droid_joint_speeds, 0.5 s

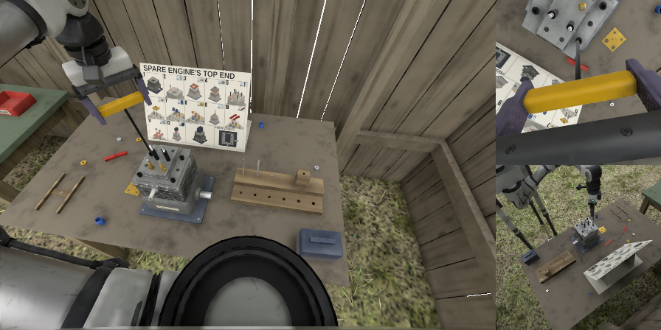R joints -87 112 81 96 67 95 -50, 648 289 360, 1 -1 -100, -62 78 -1, 99. Torso joints 662. Base. Head 0 54. Camera 243 0 694, 59 0 -81, 0 -100 0

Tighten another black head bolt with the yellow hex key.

[0.00, -0.01, 0.00, 0.01, 0.02, 0.00, -2.23, 0.19, 0.002, 0.000, 0.000, 0.000, 0.00, 0.00]
